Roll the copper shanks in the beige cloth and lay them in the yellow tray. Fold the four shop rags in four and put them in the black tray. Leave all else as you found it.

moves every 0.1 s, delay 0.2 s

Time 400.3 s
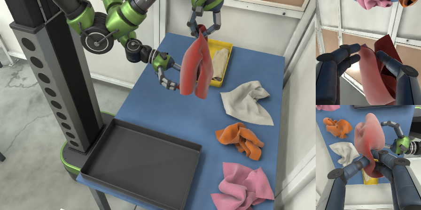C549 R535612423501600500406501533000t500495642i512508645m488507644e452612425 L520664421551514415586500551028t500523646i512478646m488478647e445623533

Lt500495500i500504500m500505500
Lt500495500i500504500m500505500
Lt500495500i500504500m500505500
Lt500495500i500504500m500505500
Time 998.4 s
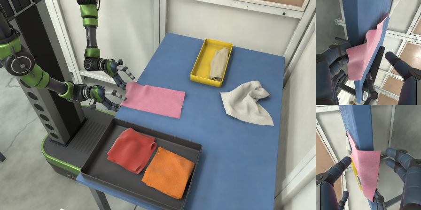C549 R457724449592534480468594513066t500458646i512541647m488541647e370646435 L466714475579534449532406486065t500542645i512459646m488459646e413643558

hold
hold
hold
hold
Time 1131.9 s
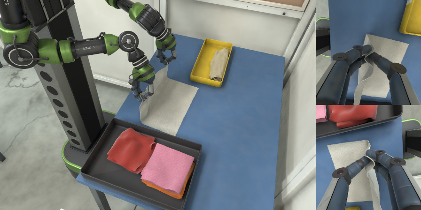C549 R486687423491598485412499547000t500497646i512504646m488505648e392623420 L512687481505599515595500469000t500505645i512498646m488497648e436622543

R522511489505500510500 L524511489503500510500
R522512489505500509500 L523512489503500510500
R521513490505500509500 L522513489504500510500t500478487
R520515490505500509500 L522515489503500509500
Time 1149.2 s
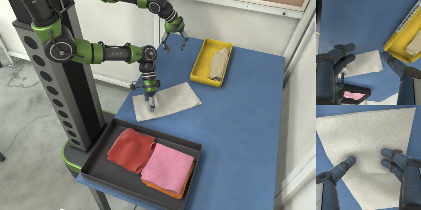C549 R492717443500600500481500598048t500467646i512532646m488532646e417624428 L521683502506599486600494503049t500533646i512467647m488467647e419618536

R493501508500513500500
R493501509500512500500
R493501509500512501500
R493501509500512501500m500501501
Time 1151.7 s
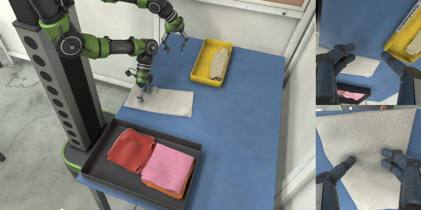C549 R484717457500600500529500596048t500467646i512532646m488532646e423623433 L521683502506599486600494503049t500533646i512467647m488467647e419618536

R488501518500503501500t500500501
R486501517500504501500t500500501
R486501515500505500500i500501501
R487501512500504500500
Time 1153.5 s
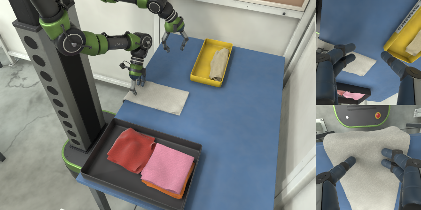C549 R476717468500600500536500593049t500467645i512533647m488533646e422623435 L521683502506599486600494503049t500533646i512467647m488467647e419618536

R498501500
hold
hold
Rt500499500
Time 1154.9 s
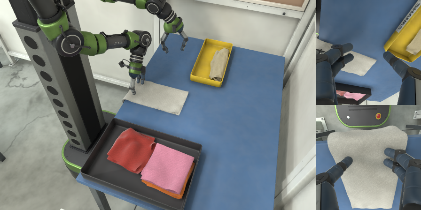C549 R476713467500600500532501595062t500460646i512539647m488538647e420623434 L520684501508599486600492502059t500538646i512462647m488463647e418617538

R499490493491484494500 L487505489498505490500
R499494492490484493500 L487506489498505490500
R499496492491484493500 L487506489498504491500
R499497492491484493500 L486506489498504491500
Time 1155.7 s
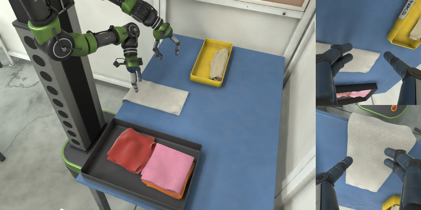C549 R476705463515598484500516599061t500460646i512538647m488538647e413624429 L513687495526595480596472494060t500539646i512462647m488462647e412612550

R498498491491484493500 L487506489497505491500
R499497491491484493500 L487506489497505491500
R499497491491484493500 L487506489498504491500
R499497491490484493500 L487505489498504491500
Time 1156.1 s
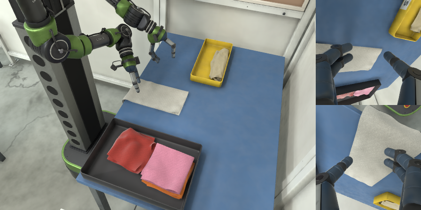C549 R476705460525594477485527595061t500460646i512538647m488538647e410624426 L509690491534591477592463489060t500539646i512462647m488462647e415611558

R498498491490485493500 L487505488498504491500
R498498491490485493500 L488505489497505490500
R499498491491484493500 L488506489497505490500
R499497491491484493500 L488505489497505490500
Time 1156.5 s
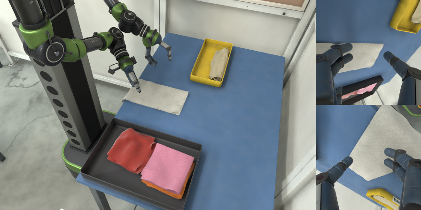C549 R476704457537589473471539587061t500460646i512538647m488538647e407624422 L505691488542587473587454486060t500539646i512462647m488462647e422610567

R499497491491484493500 L487505488498504491500
R499497490491484493500 L487505488498504491500
R499498490491484493500 L488506489498504491500
R499498490491484493500 L488506489498505491500
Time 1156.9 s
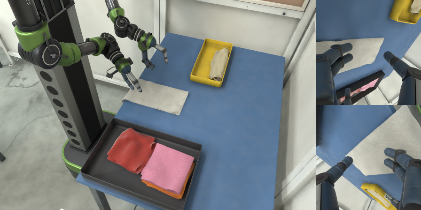C549 R476703454548583471459550576061t500460646i512538647m488538647e405624418 L501693484549581468581444483060t500539646i512462647m488462647e434610572

R498498491491484493500 L488506489498505491500
R498498490490484493500 L487506489498505491500
R499497490490484493500 L487506490498504491500
R499497490490484493500 L487506489498504491500
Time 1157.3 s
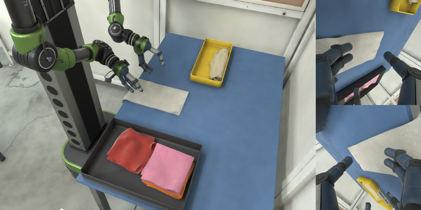C549 R476702451559576473451561562061t500460646i512538647m488538647e402624412 L497695481556575463574435481060t500539646i512462647m488462647e448612572

R499497490491484493500 L488506489499504491500
R498498490491484493500 L488506489499504491500
R498498490491484493500 L487506489499504491500
R498498491491485493500 L487506490498504491500
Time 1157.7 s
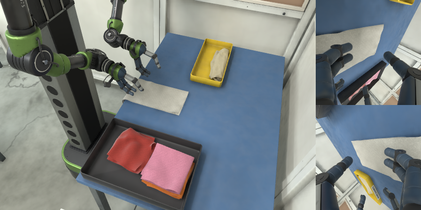C549 R476701448570568476446571546061t500460646i512538647m488538647e401623407 L493697477561568459566428479060t500539646i512462647m488462647e459614567

R499498492492487494500 L489505491498504493500
R499498494494490496500 L491504493498503494500
R499499496496493497500
L497501498500501498500
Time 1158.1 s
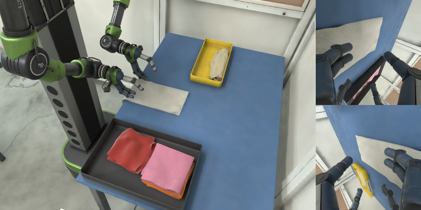C549 R476700445578560482446579529061t500460646i512538647m488538647e399621402 L490699474565560455557421478060t500539646i512462647m488462647e464617559

L499500500
hold
hold
hold
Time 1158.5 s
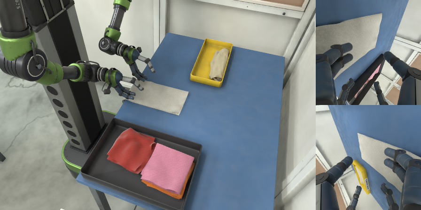C549 R476700444580558485446581523061t500460646i512538647m488538647e399621400 L488699473567558453554419477060t500539646i512462647m488462647e465618557

hold
R501500499 L500500500
hold
L500501500
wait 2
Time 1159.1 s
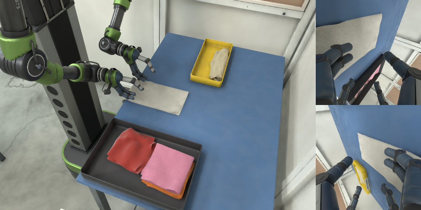C549 R476700444580558485446581523061t500460646i512538647m488538647e398621400 L489699473567558453554419477060t500539646i512462647m488462647e465618557

hold
B499500500
B492501500
R499499500 B478503500
B462506501
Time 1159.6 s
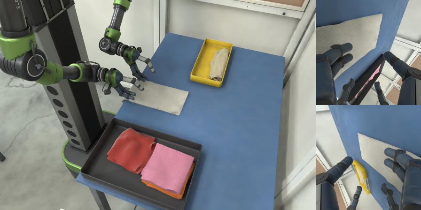C549 R476700444580558485446581523061t500460646i512538647m488538647e398621400 L489700473567558453554419477060t500539646i512462647m488462647e465618557

B450507501
B444508501
B444508501
B449508501
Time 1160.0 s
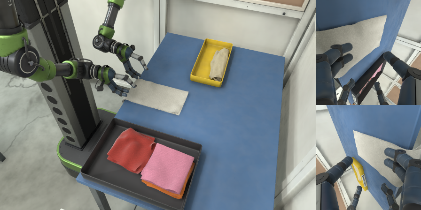C549 R465700451580558485446581523061t500460646i512538647m488538647e387621407 L477700480566558453555419477060t500539646i512462647m488462647e453618564

B460506501
B474504501
hold
hold
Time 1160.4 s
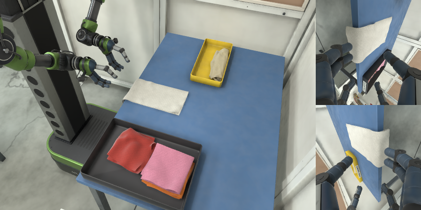C549 R444699464581557485447582522061t500460646i512538647m488538647e368621419 L457699493567558453554419478060t500539646i512462647m488462647e433618576

hold
hold
hold
hold
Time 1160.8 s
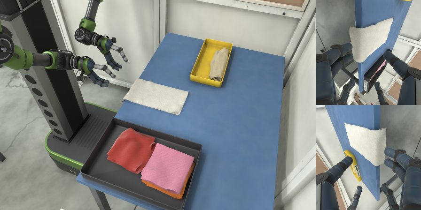C549 R444700464580558485446581522061t500460646i512538647m488538647e366621420 L456700493567558454555419477060t500539646i512462647m488462647e431618577

hold
hold
hold
hold
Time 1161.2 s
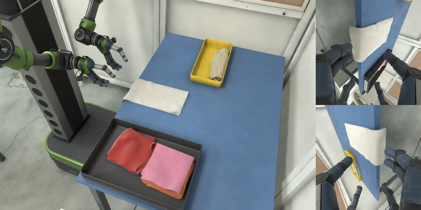C549 R443699465581557485446581522061t500460646i512538647m488538647e366621420 L455699493567558453554419477060t500539646i512462647m488462647e431618577

R500502500 L500502500
R499508500e500509500 L499508500e500509500
R499517501e500518500 L499517500e500518500
R499527500e500526501 L499527500e499526499
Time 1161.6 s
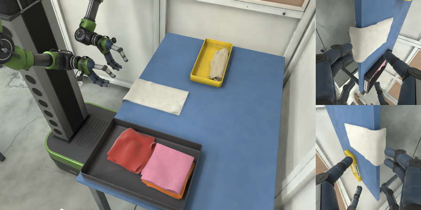C549 R443700464580558485446581522061t500460646i512538647m488538647e366621420 L456700493567558454554419477060t500539646i512462647m488462647e431618577

R500533500e501529504 L500533500e498530496
R500533500e501529504 L500533500e499530496
R500530500e501528502 L500530500e499529498
R500527500e500528500 L499527500e500528500
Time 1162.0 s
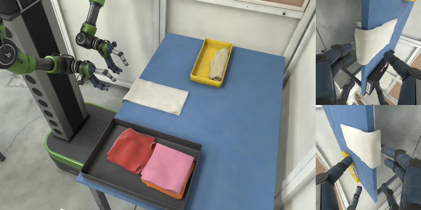C549 R443707465581558485446581522061t500460646i512538647m488538647e366628421 L456707493567558454554419477060t500539646i512462647m488462647e431625576

R499526500e500527499 L499526500e500527501
R499523500e499526497 L499523500e501526503
R499515500e498521495 L500515500e502520505
hold
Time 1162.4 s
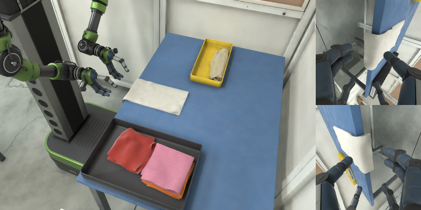C549 R443717464581557485446581522061t500460646i512538647m488538647e366637421 L456717493567558454554419477060t500539646i512462647m488462647e431634576

R500502500
hold
L499501500
hold
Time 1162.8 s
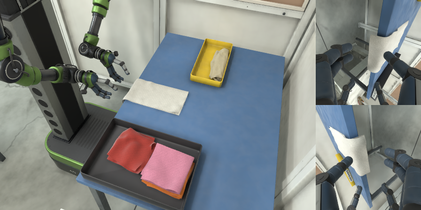C549 R443720465580558485446581522061t500460646i512538647m488538647e366642420 L456721493567558454554419477060t500539646i512462647m488462647e431639577

hold
R500501500500500499500t500495500i500505500m500505500 L500500499500500499500t500505500i500495500m500495500
R501502500499500498500 L501501499499500498500
R503503499498500496500 L502502498498500496500
R505503499498501495500 L503503497498500495500t500502500m500498500
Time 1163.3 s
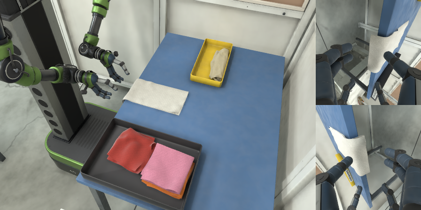C549 R443721464581557485446581522062t500460646i512539647m488539647e366642420 L456721493567558453554419477062t500540646i512461647m488461647e431639577

R506504499498501494500 L503504495498500495500
R506504499497501494500 L503504495498501494500
R506505498497501494500 L504504495498501494500
R506504498497501494500 L504503495497500494500
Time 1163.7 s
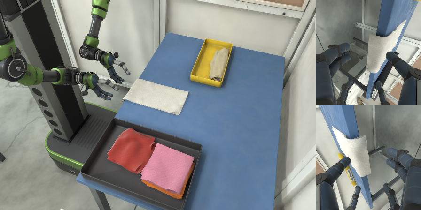C549 R445722464583553484450584521070t500456646i512543647m488543647e367643424 L457722492569554452550416479069t500544646i512457647m488457647e429641574

R506505498497501494500 L504503495497500494500
R506504499497501494500 L503504495497500494500
R506505499497500494500 L504504496498500494500
R506504499497500494500 L504504495498500494500
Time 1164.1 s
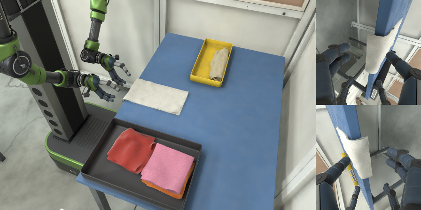C549 R447723463586547481457588518070t500456646i512543647m488543647e369644430 L458723490573548450545412481070t500544646i512457647m488457647e427642570

R506504499498500494500 L504504496498500494500
R506504498498501494500 L504504495497500494500
R507504498498501495500 L504504495497500494500
R508504498498501495500 L505503495498500494500
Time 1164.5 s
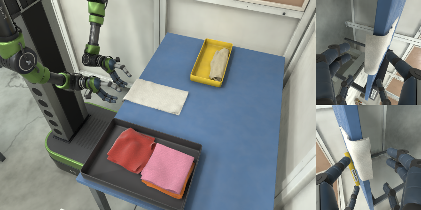C549 R449724463589540480463591516070t500456646i512543647m488543647e372645437 L460724489576541449538409484070t500544646i512457647m488457647e423644564

R511503496 L507503495
R513501495 L510502494499500497500
R515500493 L512501494
R516500493 L514500493
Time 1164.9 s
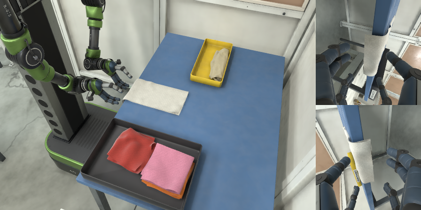C549 R452726462591534478468594514070t500456646i512543647m488543647e376646444 L461725487578535448532406486070t500544646i512457647m488457647e421645557

R516500493 L515500493
R516500493 L516500494
R516500493 L516500494
R516500493 L516500494
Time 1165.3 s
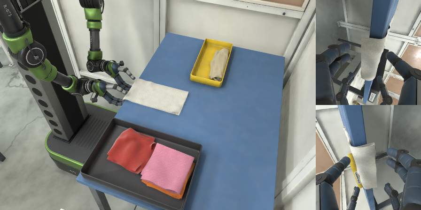C549 R457726460591534478468594514070t500456646i512543647m488543647e377646446 L466725485578533448531406487070t500544646i512457647m488457647e419645554

R516500493 L515500493
R515499493 L515499493
R512496495 L513497494
R508491496 L511494496
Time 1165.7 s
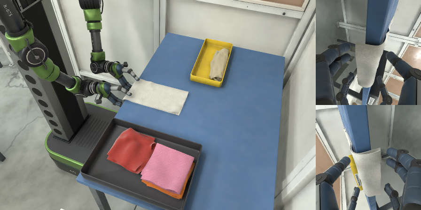C549 R463726458591534478468594514070t500456646i512543647m488543647e379646447 L471725483578534448531406487070t500544646i512457647m488457647e417646551

R503487499 L506490498
R498485500 L501487500
R493487503 L495487502
R489490504 L491489504
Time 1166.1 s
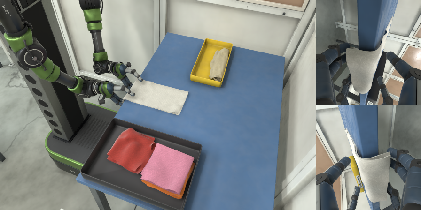C549 R466724456591534478468594514070t500456646i512543647m488543647e377646445 L475724481578534448532406487070t500544646i512457647m488457647e417646552

R487491505 L488489505
R487489505 L488489505
R489487504 L490486504
R492485503 L492485503
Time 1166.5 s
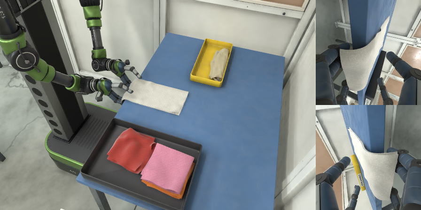C549 R464720457591534478468594514070t500456646i512543647m488543647e372646441 L473720482578534448531406486070t500544646i512457647m488457647e416645558

R493484503 L493484503
R493484503 L493484503
R492486503 L494486502
R494489503 L495489502
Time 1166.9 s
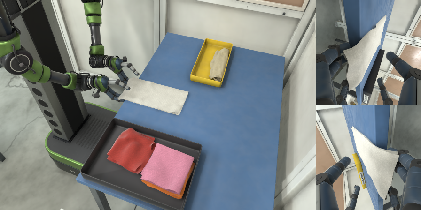C549 R461716458591534478468594514070t500456646i512543647m488543647e367645436 L470716483578534448531406487070t500544646i512457647m488457647e416644565

hold
R498496501 L498497501
hold
R499499500
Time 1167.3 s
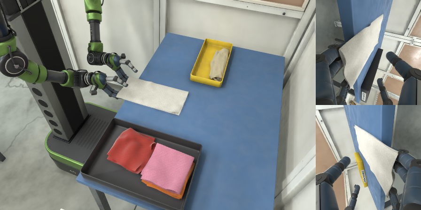C549 R459712459591534478468594514070t500456646i512543647m488543647e365644432 L469712484578534448531406486070t500544646i512457647m488457647e417643570

L499500500
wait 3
R500501500499500500500t500505500i500495500m500495500 L499501500t500495500i500505500m500505500
R500502500
R499503500t500505500m500495500 L499502500t500495500i500505500m500505500
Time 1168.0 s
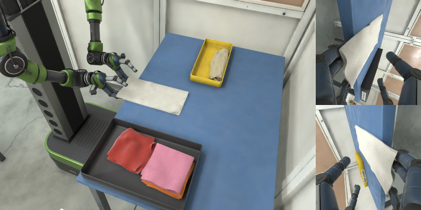C549 R458712459591534478468594514070t500456646i512543647m488543647e365644432 L469712484578534448531406487070t500544646i512457647m488457647e417643570

R499503500t500505500i500495500m500495500 L499503500t500495500i500505500m500505500
R498503501t500505500i500495500m500495500 L499503500t500495500i500505500m500505500
R499503501500501500500t500505500i500495500m500495500 L498503501t500495500i500505500m500505500
R498503501t500505500i500495500m500495500 L498503501t500495500i500505500m500505500
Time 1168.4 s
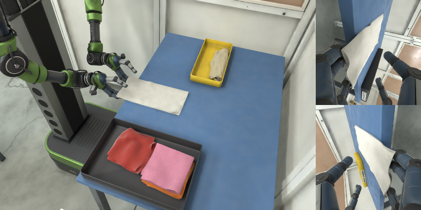C549 R458712459591534478468594513059t500461646i512538647m488538647e365644432 L468712484578533448531406487059t500538646i512463647m488463647e417643569

Rt500505500i500495500m500495500 L498503501t500495500i500505500m500505500
R498503500t500505500i500494500m500494500 L499503500t500495500i500505500m500505500
R498503500t500505500i500494500m500494500 L499503500t500495500i500505500m500505500
R498503500t500505500i500494500m500494500 L499503500500501500500t500494500i500505500m500505500
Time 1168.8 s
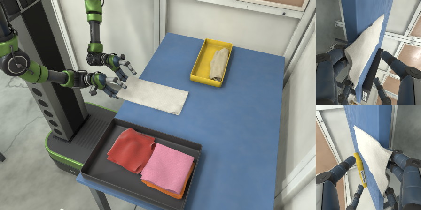C549 R458713460591534477469594513047t500467646i512532647m488532647e366645433 L468713484578533448531406487047t500532646i512468647m488468647e418643568

R499503500t500505500i500494500m500494500 L499503500t500494500i500505500m500505500
R499503500499501500500t500505500i500494500m500494500 L498503500t500494500i500505500m500505500
R499503501t500505500i500494500m500494500 L498503500t500494500i500505500m500505500
R498503501t500505500i500494500m500494500 L498503500t500494500i500505500m500505500
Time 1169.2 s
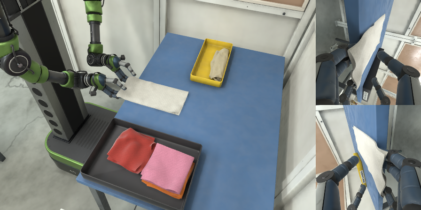C549 R458714459591534477469594513034t500473646i512525647m488525647e367645434 L468715484578533447531406486034t500526646i512474647m488474647e418643567

R498503501500500500500t500505500i500494500m500494500 L499503501t500494500i500505500m500505500
R498504501t500505500i500494500m500494500 L499503501t500494500i500505500m500505500
R498504501t500505500i500494500m500494500 L498503501t500494500i500505500m500505500
R498504501t500505500i500494500m500494500 L498504500t500494500i500505500m500505500
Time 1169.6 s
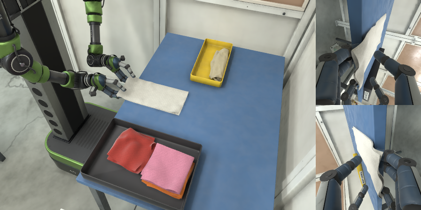C549 R457716460591534476469594513021t500480646i512518647m488518647e368645435 L467716484578533447531406486021t500518646i512480647m488480647e418643566

R498503500t500505500i500494500m500494500 L498504501t500494500i500505500m500505500
R498503500t500505500i500494500m500494500 L498504501t500494500i500505500m500506500
R499503500t500505500i500493499m500494499 L498503501t500494500i500506500m500506500
R499504501t500505500i500493499m500493499 L498503500t500494500i500506500m500506500
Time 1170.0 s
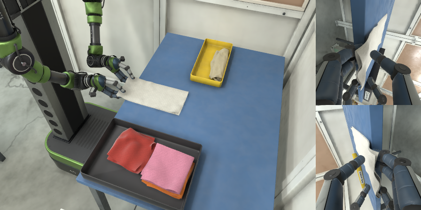C549 R457717460591534476469594513009t500486646i512511647m488511647e369645436 L467717485578533447531406487008t500511646i512486647m488485647e418644565

R499504501t500505500i500494500m500494500 L498503500t500494500i500506500m500506500
R498504501t500506500i500494500m500494500 L499504500i500507499m500507499
R498503501t500507499 L499504501t500497499i500508499m500508499
Rt500511495i500491496m500491496 Lt500497498i500504498m500509498
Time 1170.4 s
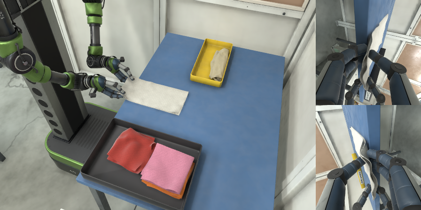C549 R457718460591534476469594513000t500490646i512506647m488505647e370645437 L467718485578533447531406486000t500507647i512489648m488490648e419644564

R499501500t500520490i500483492m500484492 L499501501t500491496i500508497m500506497
Rt500526484i500478488m500478488 Lt500481491i500514494m500512494
Rt500526485m500479489 Lt500474486i500520491m500517491
Lt500472484i500522489m500520490
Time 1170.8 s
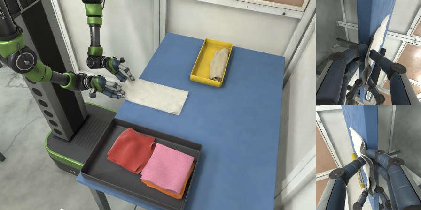C549 R456719460591534476469594513000t500491647i512504648m488504648e371645438 L466719485578533447531406486000t500508648i512490648m488493648e419644563

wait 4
R500493500501500502500 L500493500501500502500
R501485499502501505500 L501485499502499505500
R501474498503501508500 L501474499504499508500
R502465498505501511500 L502465498505500511500
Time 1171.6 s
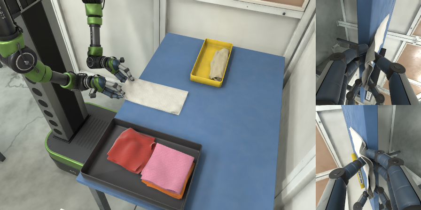C549 R456719460591534476468594513000t500492646i512504648m488504648e370645437 L466719485578534447532406486000t500506647i512491648m488493648e419644563

R503459497505501513500 L502459498505500512500
R504456497506501513500 L503456497505500513500
R506456495506500513500 L505456495505500513500
R507457493506501513500 L507457493505500513500
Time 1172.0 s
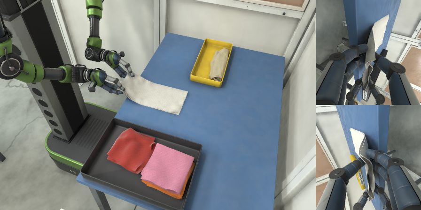C549 R457710459586546476458589518000t500492646i512504648m488504648e361643426 L467710484574545450542411482000t500506647i512491648m488493648e418640577

R509458491505501513500 L509458491505500513500
R511459490505501513500 L511459489505501513500
R513460488506501513500 L513459487505501514500
R515460487506502512500 L515460486505501514500
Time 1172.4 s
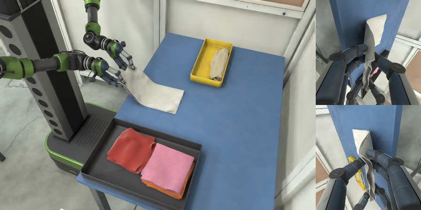C549 R459696458577560479445580524000t500492646i512504648m488504648e350639420 L469696482566559454555420477000t500505647i512491648m488493648e413636587

R515460485506502512500 L516460485505501513500
R516460485506502512500 L516460485505500513500
R516461485506501513500 L516461485505500513500
R516461485506501513500 L516461485505501513500
